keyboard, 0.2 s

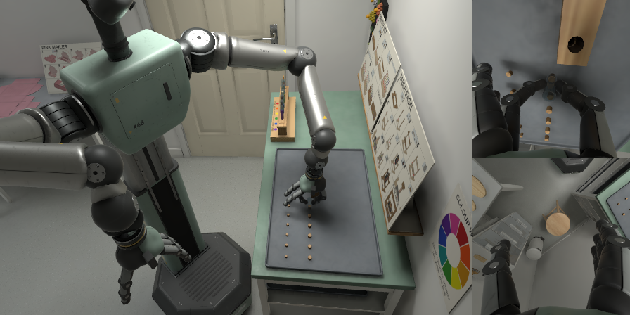R -265 691 360, 0 100 0, 72 0 70, 126, tips 0 -75 145, 23 74 147, 0 74 147, -23 74 147. L 149 1071 810, -6 100 1, 99 6 -15, 11, tips 0 14 144, 23 -90 139, 0 -14 146, -23 -89 139. Base. Camera 1114, -9 70 71, 99 12 0

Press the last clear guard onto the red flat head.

L> r28 w10 x11 index 0 5 3 ring 0 5 3
